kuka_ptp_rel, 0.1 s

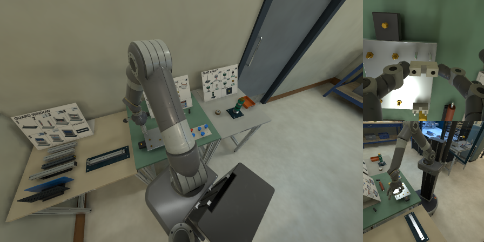R joints 21 34 16 115 -26 40 20, 544 -60 127, 0 0 -100, 91 -41 0, 39, tips 0 -32 175, 30 94 176, 0 30 177, -30 94 176. Torso joints 872. Base. Head -45 53. Camera -7 105 883, 42 -43 -80, -71 -70 0

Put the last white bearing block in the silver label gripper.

PTP_REL {A1 -0.10, A2 0.19, A3 -0.11, A4 0.03, A5 -0.03, A6 -0.24, A7 0.16}
GRIP(24.7)
